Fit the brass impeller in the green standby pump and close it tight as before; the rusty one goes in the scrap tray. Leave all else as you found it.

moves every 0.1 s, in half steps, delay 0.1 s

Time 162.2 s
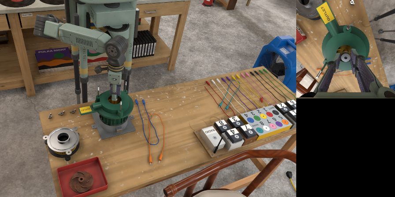C543 R488703465500600500506500600035e410655508

R500500500500408500500
R500500500500380500500e496554467
R500500500500374500500e498532479
R502500499500372500500e502506493
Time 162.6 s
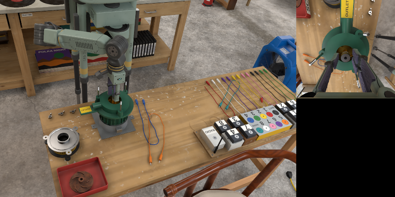C543 R488703465500600500446500584038e409662504

R500500500500374500500e501496502
R500500500500374500500e500500500
R500500500500374500500e500500500
R500500500500374500500e499498503
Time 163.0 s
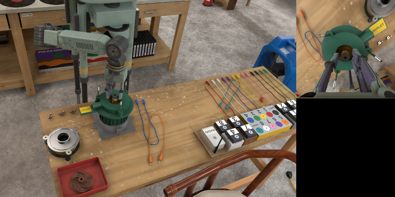C543 R488703465500600500400500500038e409664503

R500500500500376500500e498500501
R500500500499376498500e499506498
R500500500499374498500e499500503
R500500500500376500500e499496503
